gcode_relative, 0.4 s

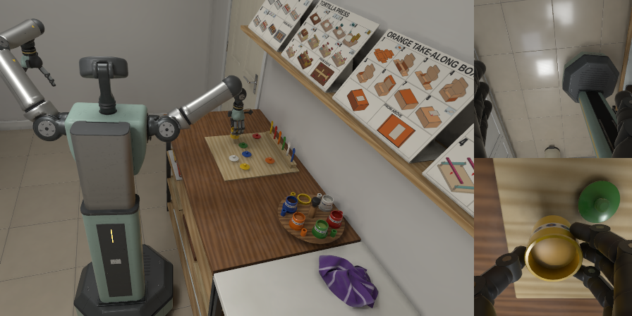R 450 -626 88, -1 0 -100, -96 -27 1, 48, tips 0 -33 145, 23 25 146, 0 33 147, -23 21 146. L 491 413 319, 0 0 -100, 0 -100 0, 126, tips 0 76 145, 23 -74 147, 0 -74 147, -23 -74 147. Base. Camera -1219 -259 1104, 79 -19 -58, -15 -98 12

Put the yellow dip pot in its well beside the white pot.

T1 G91 G1 X-85.3 Y-41.2 Z20.7 A0.0 B0.0 C0.0 S33.0
T2 G91 G1 X-0.6 Y-0.1 Z0.3
